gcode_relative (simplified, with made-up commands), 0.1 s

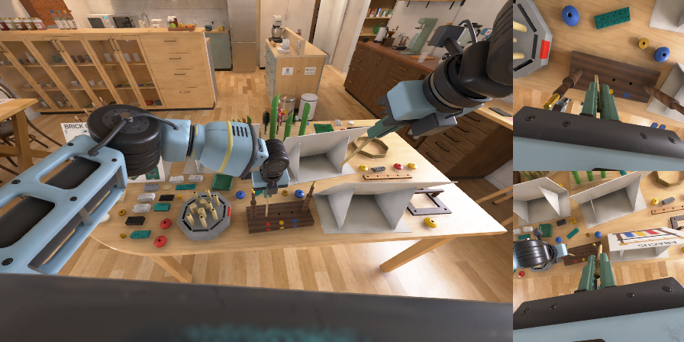R 429 -229 478, 53 9 -85, 17 -99 1, 7. L 492 -17 171, 15 3 -99, 19 -98 0, 7. Base. Head 3 45. Camera 111 4 672, 70 4 -71, 5 -100 0

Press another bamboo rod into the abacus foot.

T1 G91 G1 X0.0 Y0.0 Z0.0 A0.0 B0.0 C0.0 S0.0
T2 G91 G1 X0.0 Y-0.1 Z-0.3 A0.0 B0.0 C0.0 S21.8
